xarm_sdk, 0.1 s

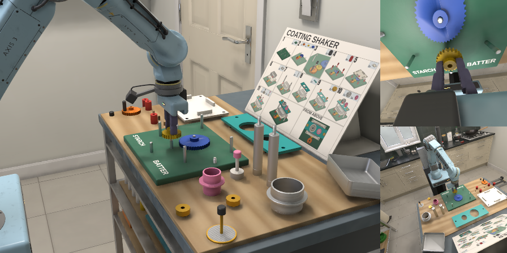R 557 75 950, -1 0 -100, 0 -100 0, 22. Camera 201 -891 1367, 36 85 -38, 92 -40 -2
arm.set_servo_cartesian([556.8, 75.0, 950.0, 180.0, 0.6, -0.1])
arm.set_gripper_position(265)

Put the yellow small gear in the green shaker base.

arm.set_servo_cartesian([556.9, 77.2, 946.0, 180.0, 0.6, -0.1])
arm.set_gripper_position(0)
